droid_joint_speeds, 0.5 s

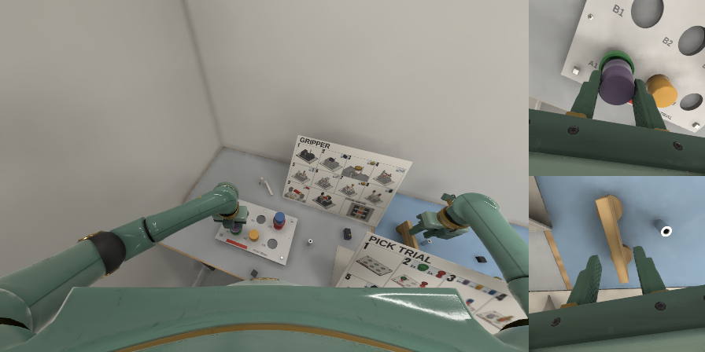R joints 1 48 2 71 78 -93 24, 318 -571 94, 1 1 -100, -22 -98 -1, 40. L joints 31 25 -66 93 69 -102 85, 353 115 84, 0 0 -100, -8 -100 0, 38. Torso joints 510. Base. Head 0 53. Camera 97 0 738, 60 0 -80, 0 -100 0

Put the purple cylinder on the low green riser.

[0.00, 0.00, 0.00, 0.00, 0.00, 0.00, 0.00, 0.64, -0.02, -0.03, -0.01, -0.10, -0.07, 0.10, -0.08, 0.76, 0.000, 0.000, 0.000, 0.000, 0.00, 0.00]
